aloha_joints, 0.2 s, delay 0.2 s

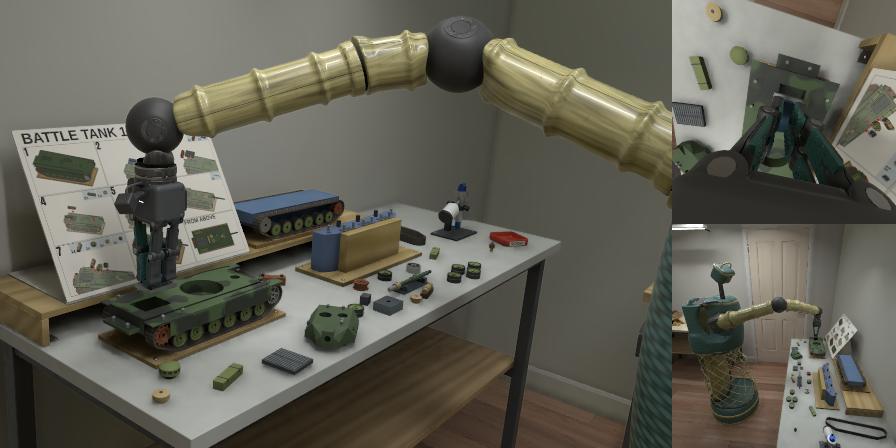R joints 111 5 53 64 -54 -71 -39, 910 61 132, 0 -1 -100, 99 -10 0, 13. Torso joints 627. Camera 119 772 512, 52 -81 -26, -83 -55 7
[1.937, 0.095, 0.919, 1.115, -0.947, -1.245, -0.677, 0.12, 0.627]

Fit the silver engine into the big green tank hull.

[1.913, 0.077, 0.918, 1.094, -0.952, -1.228, -0.720, 0.09, 0.627]
